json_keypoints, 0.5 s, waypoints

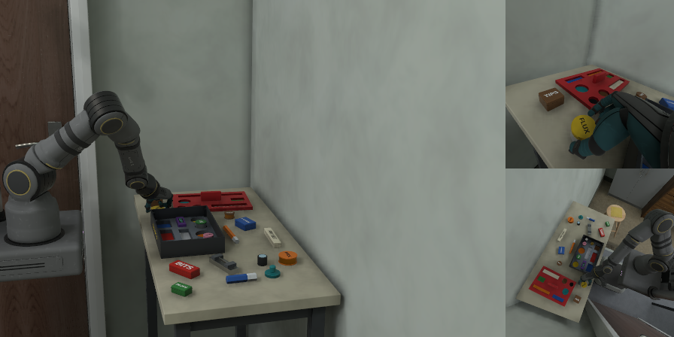R 406 281 25, -14 52 -84, 97 26 0, 34, tips 13 7 105, 12 71 106, 5 37 63. Base. Camera 222 -1632 703, 24 93 -28, 97 -24 1
{"arm": {"points": [423.1, 217.8, 126.1, 379.8, 273.4, 25.2, 432.2, 287.6, 25.2], "thumb": [12.8, 7.0, 104.6], "index": [12.4, 71.2, 105.5], "middle": [5.3, 36.5, 62.5]}, "base": [0.0, 0.0, 0.000]}

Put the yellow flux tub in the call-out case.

{"arm": {"points": [423.1, 217.7, 126.1, 385.5, 275.0, 25.2, 426.5, 286.1, 25.2], "thumb": [12.9, 14.5, 104.6], "index": [12.4, 62.2, 105.5], "middle": [5.3, 36.7, 62.1]}}
